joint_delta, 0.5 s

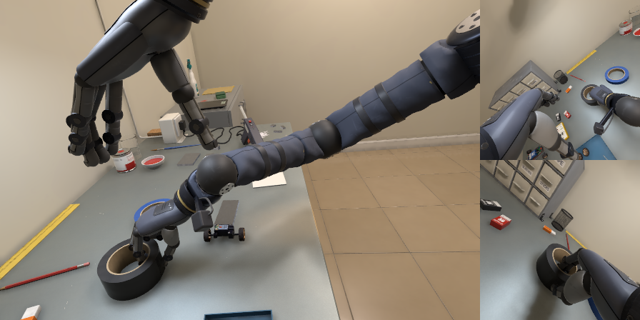R joints 51 19 -55 80 18 -58 43, 693 -66 30, 24 5 -97, 96 17 24, 15, tips 15 31 124, 24 61 126, 7 62 125, -10 40 63, -21 39 57. L joints 105 23 -82 94 70 -91 70, 573 34 315, 0 0 -100, -100 0 0, 96, tips 15 12 123, 21 -106 124, 4 -106 125, -13 -107 122, -28 -104 102. Torso joints 609. Camera 444 285 410, 14 -89 -43, -99 -9 -12

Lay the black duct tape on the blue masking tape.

R512508508518515480491485t502516495i498490497m499493497r500501494l500500496 L500500500501500499501500
